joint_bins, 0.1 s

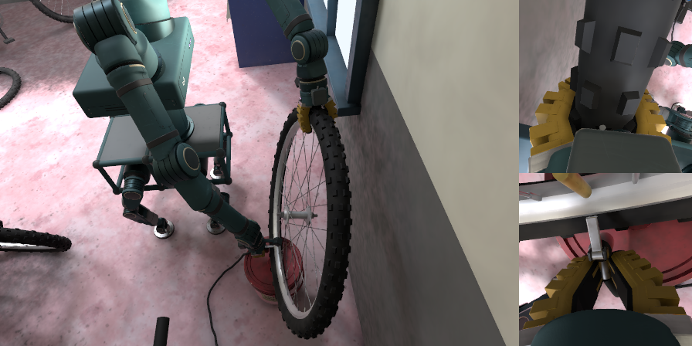R joints 71 112 26 43 -61 21 -27, 347 -416 259, 11 16 -98, 0 -99 -16, 6. L joints -30 81 17 61 -26 35 -30, 550 -327 770, 7 -42 -91, -99 -15 -1, 35. Torso joints 19. Camera 432 -958 1388, -5 62 -78, 99 -4 -9

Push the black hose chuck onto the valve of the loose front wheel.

127 128 128 127 128 128 128 0 128 128 128 128 128 128 128 78 128
